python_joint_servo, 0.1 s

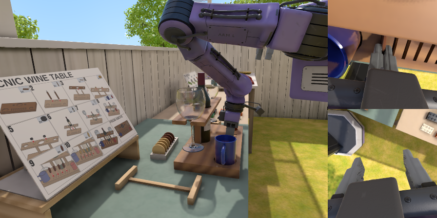R joints 153 74 46 117 -30 -106 12, 430 -297 1125, 10 18 -98, 87 -50 -1, 70. L joints 107 37 44 134 -94 -70 148, 329 146 832, 11 6 -99, 48 -88 0, 5. Torso joints 771. Base. Camera -105 809 1153, 75 -62 -24, -64 -76 -5
right.servo_j([2.671, 1.287, 0.799, 2.044, -0.532, -1.850, 0.218])
right.gripper.move(0.070)
left.servo_j([1.864, 0.650, 0.761, 2.341, -1.641, -1.221, 2.587])
left.gripper.move(0.005)
torso.move(0.771)
base.move(0.000, 0.000, 0.000)

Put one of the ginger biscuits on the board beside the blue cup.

left.servo_j([1.844, 0.641, 0.755, 2.326, -1.666, -1.211, 2.593])
left.gripper.move(0.006)
